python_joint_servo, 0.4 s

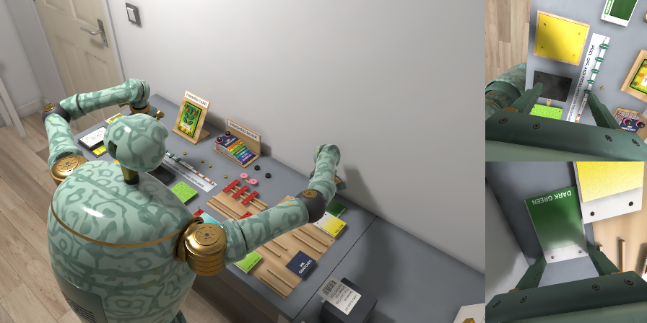R joints 102 33 -100 51 -114 96 -91, 664 -332 10, 0 -1 -100, -98 17 0, 80. L joints 108 64 -78 116 144 -129 0, 462 306 161, 1 0 -100, 99 -16 1, 88. Torso joints 209. Base. Camera -339 -621 1096, 63 39 -67, 53 -85 0
right.servo_j([1.773, 0.581, -1.742, 0.893, -1.992, 1.674, -1.594])
right.gripper.move(0.080)
left.servo_j([1.890, 1.123, -1.369, 2.024, 2.518, -2.251, 0.000])
left.gripper.move(0.088)
torso.move(0.209)
base.move(0.000, 0.000, 0.000)

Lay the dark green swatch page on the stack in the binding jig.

right.servo_j([1.778, 0.585, -1.743, 0.903, -1.992, 1.678, -1.590])
right.gripper.move(0.075)
left.servo_j([1.891, 1.122, -1.369, 2.022, 2.518, -2.252, 0.000])
